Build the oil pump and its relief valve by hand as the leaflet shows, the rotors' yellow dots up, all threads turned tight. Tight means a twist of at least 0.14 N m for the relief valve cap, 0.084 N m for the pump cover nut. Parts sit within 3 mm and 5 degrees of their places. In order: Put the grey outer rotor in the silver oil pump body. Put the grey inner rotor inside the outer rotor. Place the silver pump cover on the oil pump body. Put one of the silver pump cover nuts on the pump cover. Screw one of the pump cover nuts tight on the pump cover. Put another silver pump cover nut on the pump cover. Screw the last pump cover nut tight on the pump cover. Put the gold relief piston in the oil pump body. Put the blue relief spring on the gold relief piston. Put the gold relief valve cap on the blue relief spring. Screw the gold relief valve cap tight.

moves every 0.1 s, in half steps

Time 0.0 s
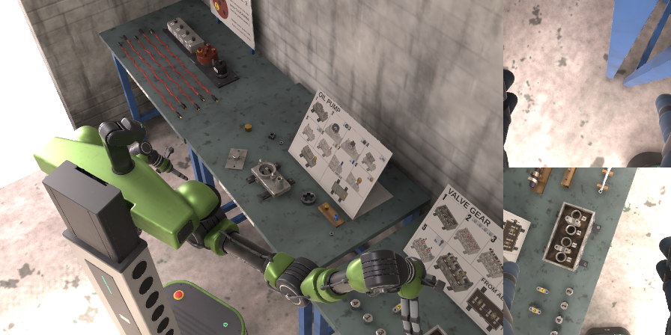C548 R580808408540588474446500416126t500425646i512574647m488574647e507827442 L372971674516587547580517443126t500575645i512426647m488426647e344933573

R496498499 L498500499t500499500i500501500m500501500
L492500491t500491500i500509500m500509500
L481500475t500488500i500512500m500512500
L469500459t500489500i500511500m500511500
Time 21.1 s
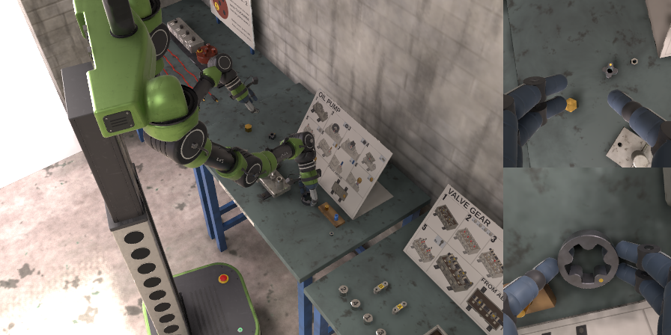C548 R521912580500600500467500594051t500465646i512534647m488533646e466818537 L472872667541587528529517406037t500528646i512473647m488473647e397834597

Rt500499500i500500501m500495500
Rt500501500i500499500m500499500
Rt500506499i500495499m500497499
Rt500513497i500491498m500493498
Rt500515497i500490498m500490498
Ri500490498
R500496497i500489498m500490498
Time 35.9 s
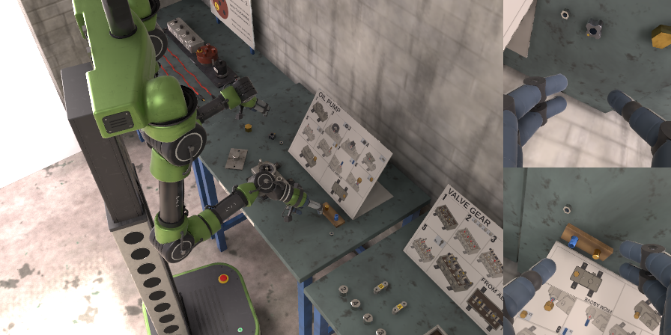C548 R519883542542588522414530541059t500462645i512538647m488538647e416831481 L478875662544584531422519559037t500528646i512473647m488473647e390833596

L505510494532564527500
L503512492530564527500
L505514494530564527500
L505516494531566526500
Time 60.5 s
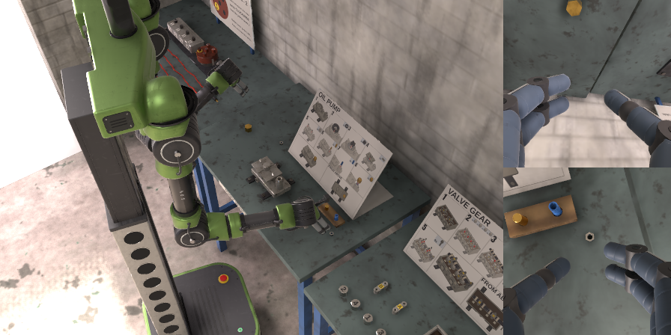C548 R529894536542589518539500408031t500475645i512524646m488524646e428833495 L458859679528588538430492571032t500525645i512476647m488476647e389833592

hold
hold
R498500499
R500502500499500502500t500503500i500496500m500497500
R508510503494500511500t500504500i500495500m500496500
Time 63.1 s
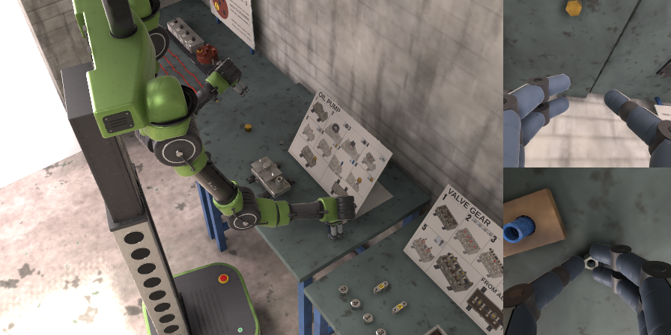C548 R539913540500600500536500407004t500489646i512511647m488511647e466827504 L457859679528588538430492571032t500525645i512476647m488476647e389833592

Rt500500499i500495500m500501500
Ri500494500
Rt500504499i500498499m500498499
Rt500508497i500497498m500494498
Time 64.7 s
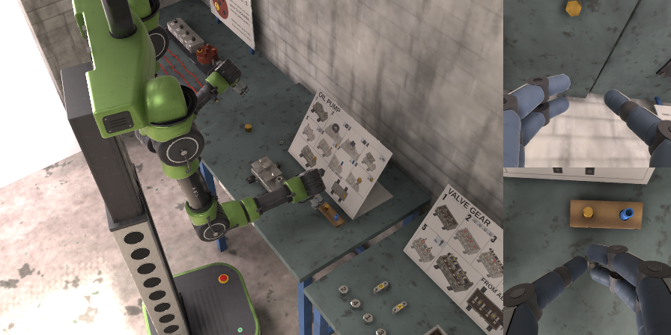C548 R522891560527594519567496425000t500492645i512508646m488510647e441833499 L457859679528588538430492571032t500525645i512476647m488476647e389833592

R399476617506442485500
R399480617502442491500
R398486619496442495500
R398488619493444500500
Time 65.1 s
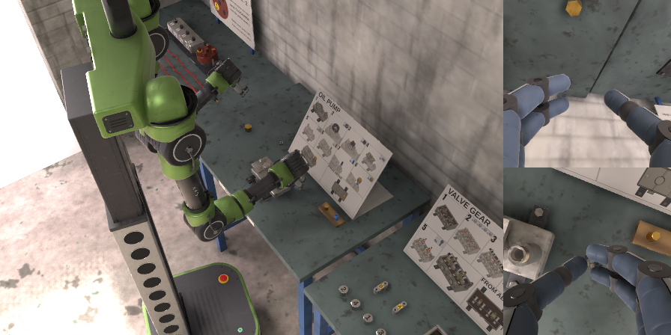C548 R506887579527592529586491449000t500492645i512508646m488510647e439833500 L458859679528588538430492571032t500525645i512476647m488476647e389833592

R398492621488444503500
R398496621482444507500
R401500621474446511500
R406506617465448513500
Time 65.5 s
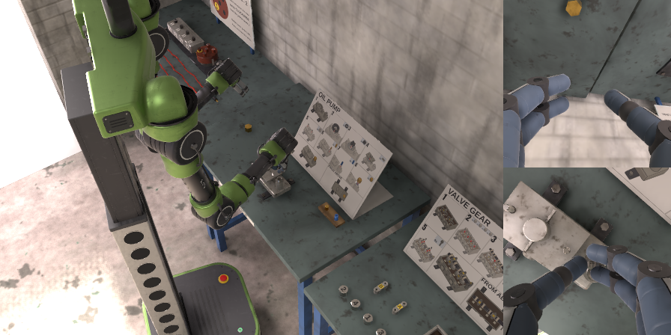C548 R491887598516595527597490478000t500492645i512508646m488510647e445832511 L458859679528588538430492571032t500525645i512476647m488476647e389833592

R412510609458452516500
R426512592457458517500
R443512569458466516500
R463508542470478513500
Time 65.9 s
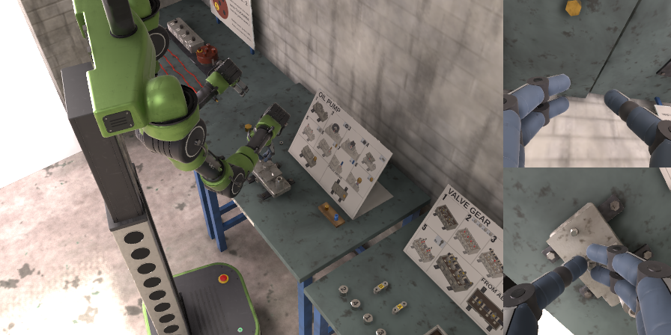C548 R478889614503600507600496503000t500492645i512508646m488510647e454823534 L458859679528588538430492571032t500525645i512476647m488476647e389833592

hold
hold
hold
hold
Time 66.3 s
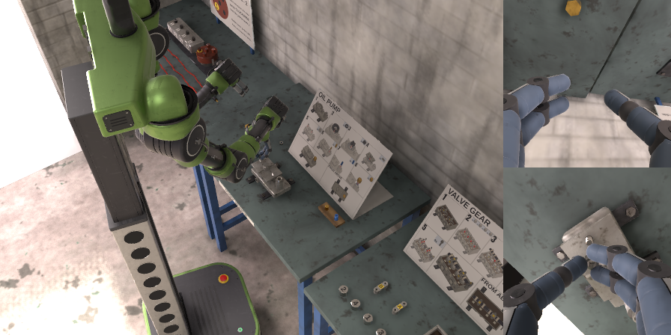C548 R476890616500600500600500508000t500492645i512508646m488510647e456819541 L457859679528588538430492571032t500525645i512476647m488476647e389833592

hold
R499506502
R498514506
R497520508
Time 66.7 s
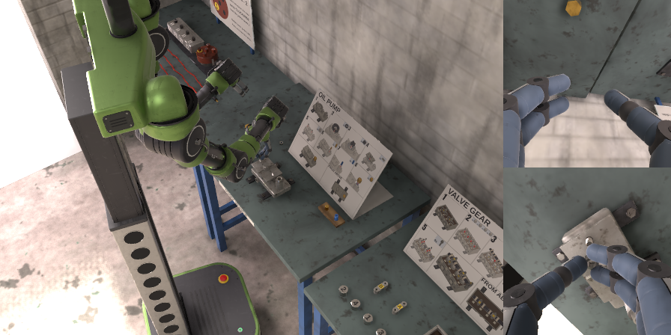C548 R476891617500600500600500508000t500492645i512508646m488510647e456818542 L457859679528588538430492571032t500525645i512476647m488476647e389833592

R497524508
R498526506
R498526503
R497524500
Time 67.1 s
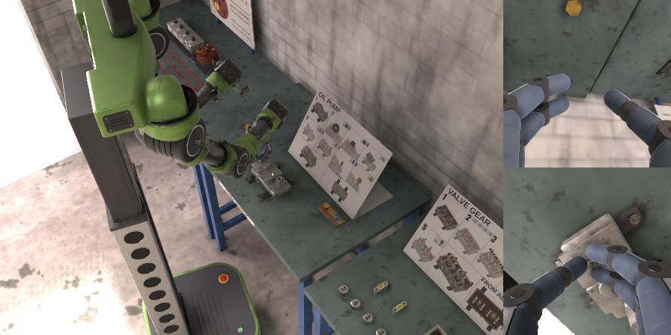C548 R476895618500600500600500508000t500492645i512508646m488510647e457817544 L457859679528588538430492571032t500525645i512476647m488476647e389833592

R498520499t500508497m500491496
R498514499500504500500
R500506497500510500500
R498502496500522500500
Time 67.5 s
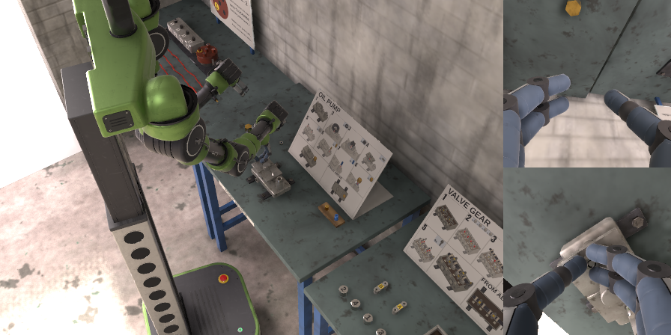C548 R476897618500600500600500506000t500491645i512508646m488508646e457816545 L457859679528588538430492571032t500525645i512476647m488476647e389833592

R500502497501540498500
R500502497501566498500
R501502498500592500500
R501502498500612500500
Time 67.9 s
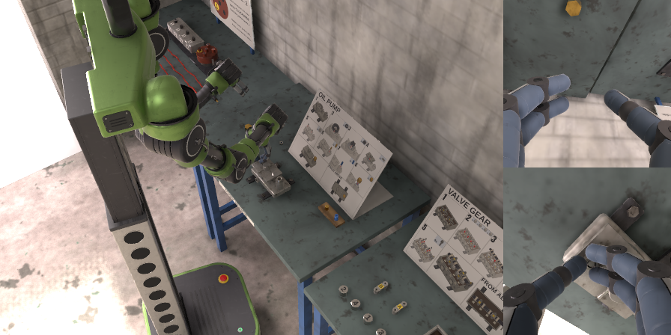C548 R476897619501600500597499478000t500491645i512507646m488508646e455820540 L457859679528588538430492571032t500525645i512476647m488476647e389833592

R501502498502622501500
R501502498502624501500
R502502497502626501500
R502502497503626500500
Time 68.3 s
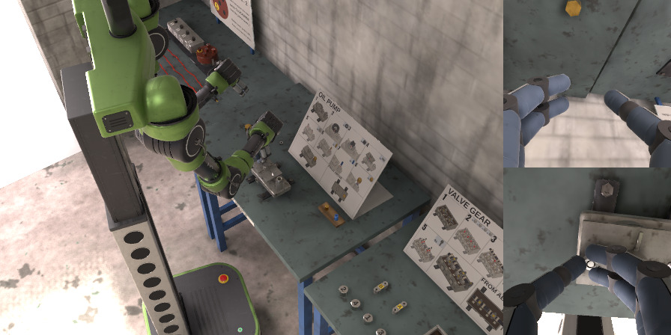C548 R476897619500600499564499423000t500490646i512507646m488508645e450826530 L457859679528588538430492571032t500525645i512476647m488476647e389833592

R502502497503626500500t500510496i500495498m500494498
R502502497503626500500
R502500497503620500500
R502500497504588498500
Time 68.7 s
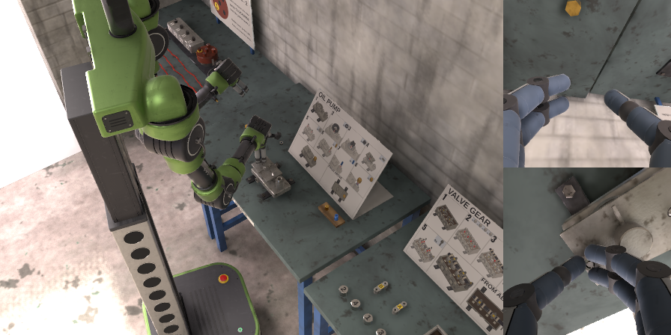C548 R477898619500600499502499400000t500490646i512507646m488508645e445829523 L457859679528588538430492571032t500525645i512476647m488476647e389833592

R502500497504552498500
hold
hold
hold
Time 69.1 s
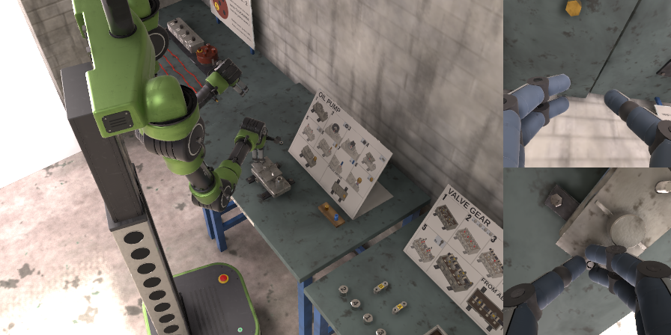C548 R477897619500600500480500402000t500491646i512507646m488508646e443829522 L457859679528588538430492571032t500525645i512476647m488476647e389833592

hold
R499492494500498500500t500508497i500497499m500495498
R498484493500490500500t500502499i500499499m500498499
R498482493500456500500t500499500i500501500m500501500
